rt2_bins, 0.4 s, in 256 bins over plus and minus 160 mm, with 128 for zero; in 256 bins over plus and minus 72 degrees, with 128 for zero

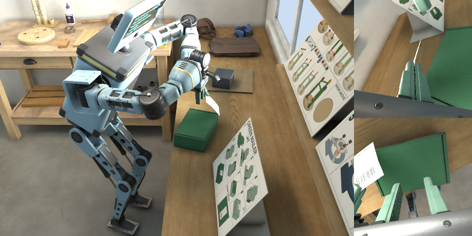R 504 -22 1037, -1 1 -100, -2 -100 -1, 36. L 500 96 990, 66 -66 -36, -66 -29 -69, 0. Base. Camera 916 -1368 1938, -30 76 -58, 94 34 -4

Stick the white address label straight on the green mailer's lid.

0 128 128 128 128 128 128 172 101 64 123 127 129 90 255 128 128 128
